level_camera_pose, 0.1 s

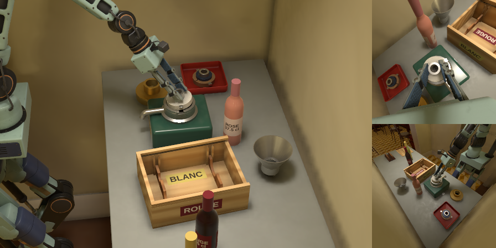R -18 1206 1474, 57 81 -12, -27 5 -96, 32. Base. Camera 1373, 0 67 74, 100 -1 0
R496802618557581488473505404032 B500500500

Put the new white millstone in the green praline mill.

R495802618558581488473505404000
